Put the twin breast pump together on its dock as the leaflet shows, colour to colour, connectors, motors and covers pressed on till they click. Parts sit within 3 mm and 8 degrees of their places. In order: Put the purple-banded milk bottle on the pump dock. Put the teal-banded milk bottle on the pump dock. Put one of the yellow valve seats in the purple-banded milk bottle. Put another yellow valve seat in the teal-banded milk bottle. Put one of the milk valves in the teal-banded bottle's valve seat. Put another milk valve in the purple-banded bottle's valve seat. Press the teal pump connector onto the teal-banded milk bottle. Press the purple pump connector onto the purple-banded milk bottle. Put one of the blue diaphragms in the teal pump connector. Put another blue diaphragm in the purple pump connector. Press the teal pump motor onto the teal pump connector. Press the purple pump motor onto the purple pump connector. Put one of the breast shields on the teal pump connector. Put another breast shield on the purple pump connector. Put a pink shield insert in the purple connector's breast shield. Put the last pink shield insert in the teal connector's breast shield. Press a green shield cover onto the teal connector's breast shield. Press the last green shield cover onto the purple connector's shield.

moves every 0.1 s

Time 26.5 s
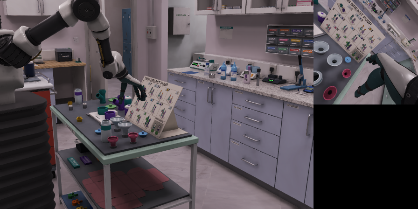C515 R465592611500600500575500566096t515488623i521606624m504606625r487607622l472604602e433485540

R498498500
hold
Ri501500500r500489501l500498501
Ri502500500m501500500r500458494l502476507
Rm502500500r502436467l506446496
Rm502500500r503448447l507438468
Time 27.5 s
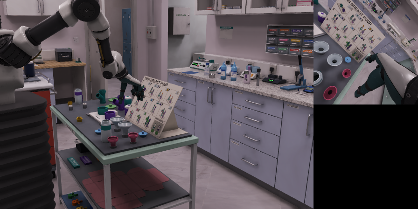C515 R465591611500600500575500566096t515488623i524605624m506606625r490539571l479539562e433485540

Rr500500498
R501497499r500500498
R504495498501501499500r500500498l500501499
R507493495502502498500r500500498
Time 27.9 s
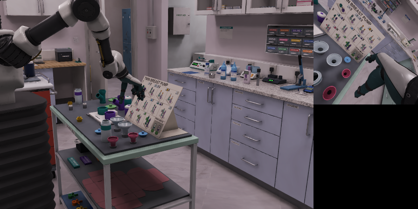C515 R466591611500600500575500566096t515488623i524605624m506606625r490539568l479539560e433486539

R509491492503503498500r500501499
R512489490503503498500r500501499
R514487488503503497500
R516486485503504497500
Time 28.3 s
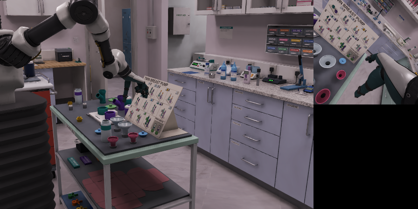C515 R472587607503600504578495563096t515488623i524605624m506606625r490540566l479539560e433488531

R517486482504505497500
R517487481505505497500
R517488479505505497500
R516490477504506497500
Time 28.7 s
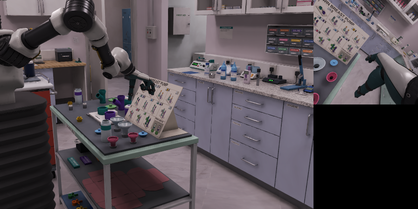C515 R479583600508599511581488557096t515488623i524605624m506606625r490540566l479539560e431495516

R514492477504506498500
R512495478505505499500
R510497478505504500500
R507501479505504501500
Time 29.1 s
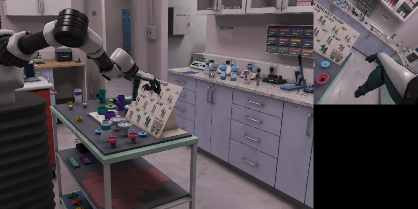C515 R485581590510598517585483550096t515488623i524605624m506606625r490540566l479539560e428508501

R504504483505504502500
R502506486505503502500
R499508490505501502500
R496510494505500503500
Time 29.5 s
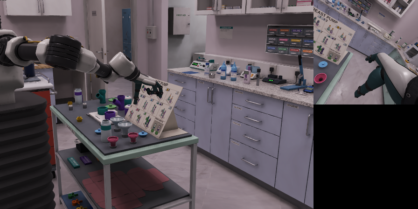C515 R486583584508597523587482545096t515488623i524605624m506606625r490540566l479539560e423526491

R494511498505499504500
R493511503505498504500
R492511507505497503500e491536500
R491511509505497503500e491537502
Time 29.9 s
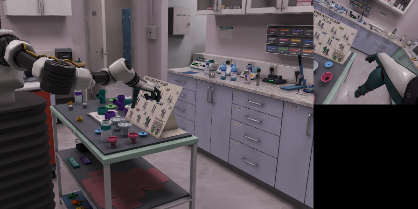C515 R483588584502595530587483546096t515488623i524605624m506606625r490540566l479539560e419544489

R490509511505496503500e491541505
R489507513505496503500e492534507
R490506514505496503500
R490506513504496502500
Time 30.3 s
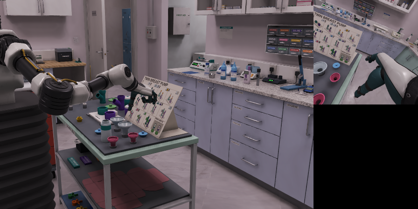C515 R479592589496593537585484550096t515488623i524605624m506606625r490540566l479539560e415560492

R492503512503496501500
R493502511503496501500
R494501509
R496500506501499501500
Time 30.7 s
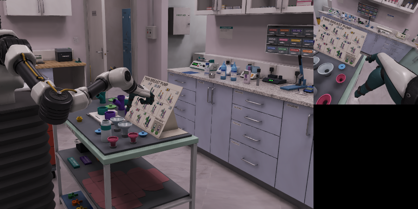C515 R476593593492591541583483553096t515488623i524605624m506606625r490540566l479539560e413567495

R497499504501499500500
R499499502
hold
hold
